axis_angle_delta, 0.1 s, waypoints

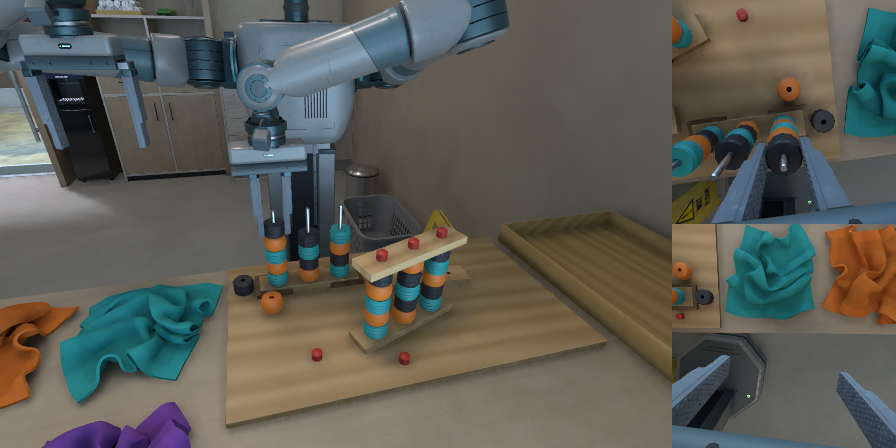R 434 -358 312, 0 0 -100, 0 -100 0, 128. L 496 -64 155, 0 0 -100, 14 -99 0, 38. Base. Camera 1102 -14 495, -87 10 -48, 11 99 2

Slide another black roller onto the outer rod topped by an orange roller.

right position: 0.0 0.0 0.0; rotation: -0.52 -0.85 -0.03 0.1
left position: 0.0 0.0 -0.1; rotation: 0.45 0.89 0.01 0.3; gripper: 2.8
base: 0.0 0.0 0.0
